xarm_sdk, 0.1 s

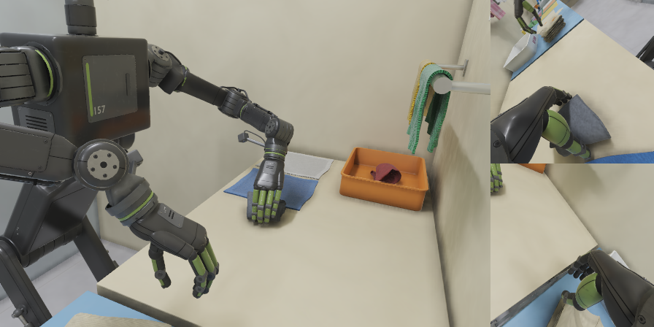R 456 -256 929, 1 0 -100, 89 45 1, 34, tips 15 22 124, 21 71 125, 4 71 126, -12 72 121, -27 73 109. L 422 199 843, -1 8 -100, -13 99 8, 96, tips 15 12 123, 21 -106 124, 4 -105 125, -13 -106 122, -28 -104 102. Base. Camera 712 -644 1293, -36 87 -34, 92 40 5
right.set_servo_cartesian([456.2, -255.9, 928.8, 179.6, 0.1, 116.7])
right.set_gripper_position(304)
right.move_thumb(15.1, 21.9, 124.3)
right.move_index(20.9, 71.2, 125.2)
right.move_middle(3.9, 71.3, 125.6)
right.move_ring(-12.4, 71.8, 121.4)
right.move_little(-27.2, 73.3, 108.7)
left.set_servo_cartesian([421.9, 199.2, 843.2, 175.4, 0.1, -172.7])
left.set_gripper_position(850)
left.move_thumb(15.2, 11.7, 123.2)
left.move_index(21.2, -105.6, 124.3)
left.move_middle(3.7, -105.5, 125.3)
left.move_ring(-12.8, -106.1, 121.6)
left.move_little(-28.2, -104.4, 102.2)
base.move(0.0, 0.0, 0.0)

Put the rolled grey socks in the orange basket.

right.set_servo_cartesian([456.2, -255.8, 928.8, 179.6, 0.0, 116.7])
right.move_thumb(14.9, 22.0, 124.3)
right.move_index(20.9, 70.8, 125.6)
right.move_middle(3.9, 71.4, 125.7)
right.move_ring(-12.4, 72.3, 121.4)
right.move_little(-27.1, 73.5, 108.7)
left.set_servo_cartesian([421.9, 199.1, 843.3, 175.4, 0.1, -172.7])
left.set_gripper_position(733)
left.move_thumb(15.2, -4.3, 124.2)
left.move_index(21.2, -94.6, 125.2)
left.move_middle(3.7, -93.5, 125.3)
left.move_ring(-12.8, -94.1, 121.6)
left.move_little(-28.2, -95.4, 106.2)
base.move(0.0, 0.1, 0.0)
